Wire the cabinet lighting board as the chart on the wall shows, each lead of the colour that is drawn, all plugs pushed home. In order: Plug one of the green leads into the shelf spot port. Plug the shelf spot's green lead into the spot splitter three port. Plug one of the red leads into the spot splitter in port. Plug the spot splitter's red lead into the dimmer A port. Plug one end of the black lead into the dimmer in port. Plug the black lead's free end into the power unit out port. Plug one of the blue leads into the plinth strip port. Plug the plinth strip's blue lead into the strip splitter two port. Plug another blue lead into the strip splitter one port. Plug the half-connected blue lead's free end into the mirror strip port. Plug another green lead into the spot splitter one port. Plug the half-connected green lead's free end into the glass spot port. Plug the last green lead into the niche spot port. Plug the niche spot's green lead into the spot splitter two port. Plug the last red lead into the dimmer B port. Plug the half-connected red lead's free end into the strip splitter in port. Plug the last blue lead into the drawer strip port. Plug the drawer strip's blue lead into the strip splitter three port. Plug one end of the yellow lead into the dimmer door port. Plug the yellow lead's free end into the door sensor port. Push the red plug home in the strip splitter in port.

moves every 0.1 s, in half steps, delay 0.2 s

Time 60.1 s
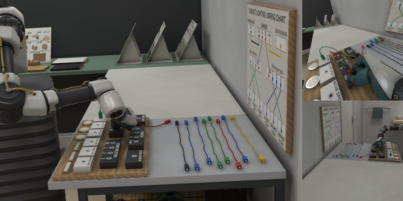C515 R462625634459575553576496565000t519537624i518559627m507545563r490543556l478541551e390579564

Rt499495499i498505499
Rt498491500i498507498m500498503r500498503l500499502
R499496503t497494500i498507498m500497505r500499503l501498505
R501492502m499500506r500498506l500499504
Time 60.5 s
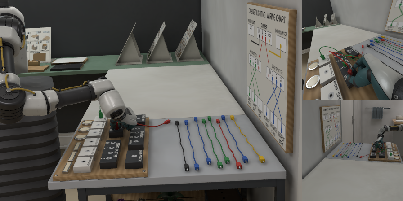C515 R462625634459575552576496565006t518533624i516563626m507545563r490543556l478541551e390578564

R509472490i500500499m500500504r500499504
R517444481499498498500i500497500r500500502l500500502
R522408484498488488500m500500502r500500502
R521382499496476476500i500498501m500500502r500500502
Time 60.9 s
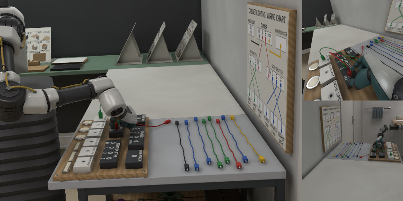C515 R463622633459575552576496565012t515528624i515568625m507543569r490541562l478540556e390577563

R521374516494464464500r500500502l501500502
R522378526493458456500m500500502r500500502
R524392532495456449500m499500502
R525404534500456445500m499500502l500500501
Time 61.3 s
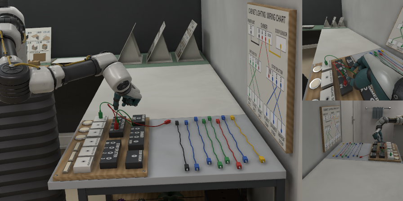C515 R467601632465583543563487577011t515528624i515566626m507543571r490541564l479540558e397562558

R530418536503458444500m500501502r500499501
R534430541505460443500l500499501
R540448547506464440500
R547464553506466440500
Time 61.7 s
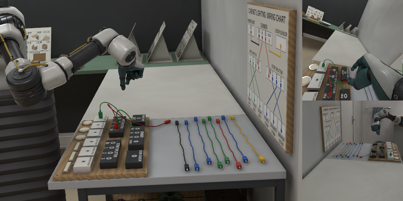C515 R473584638486592535531470590011t515528624i515566626m506543573r490540566l478540559e405566562

R552482558506468440500
R555498559505468441500
R550520557501468444500
R546538552499468449500
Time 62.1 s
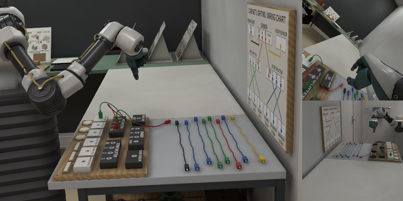C515 R484578648514591539496461592012t515528624i515566626m507543574r490540566l478539560e415578577

R537554544494468453500
R530564536492470458500
R523572528490470461500
R518576521491470463500
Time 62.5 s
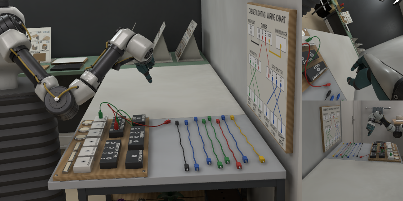C515 R493586657534584543465469588012t515528624i515566626m507543574r490540566l478539560e422589595

R513578519492470465500
R512580517494470464500
R512578515495472468500
R511576513496476472500
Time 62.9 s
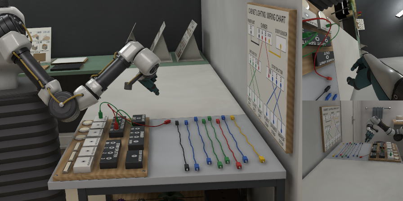C515 R497601662544577547442484580012t515528624i515566626m507543574r490540566l478539560e421595606

R508568510498478475500
R505562509499482479500
R504552505500488487500
R501546504
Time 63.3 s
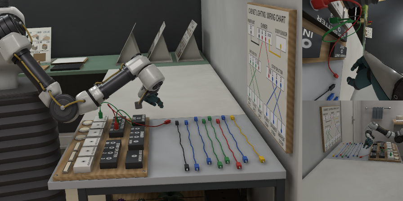C515 R500615664549569553428497570012t515528624i515566626m507543574r490540566l478539560e420598612

R499528503499500498500
hold
hold
R498496501
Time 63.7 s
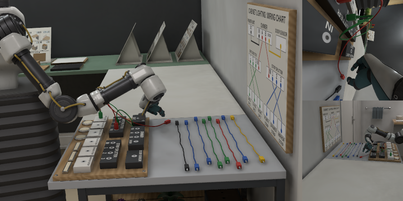C515 R500624664550567555426500567012t515528624i515566626m507543574r490540566l478539560e419600615

hold
hold
R512508515
R525520529500498500500
R532532537
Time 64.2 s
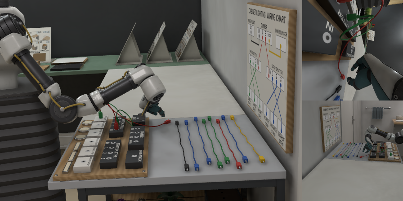C515 R501624664550567555426500567012t515528624i515566626m507543574r490540566l478539560e419600615

R530536536500498500500
R519536525500498500500
R509532514
R500518506
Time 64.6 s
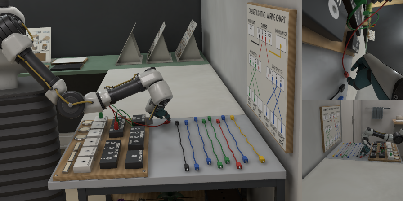C515 R507630671549567556425500566012t515528624i515566626m507543574r490540566l478539560e424598623

Rt500504501i501494500
R498498501
R498498501t500505500i500494500
Rt500506500i500493500
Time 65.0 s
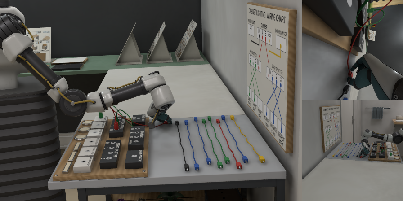C515 R507634672549567556425500566009t515530625i515564626m507543574r490540566l478539560e425597626

Rt500506500i501493500
Rt500506499i501492499
Ri501492497
Rt501509496i502487495m500500498r500500498l501501498
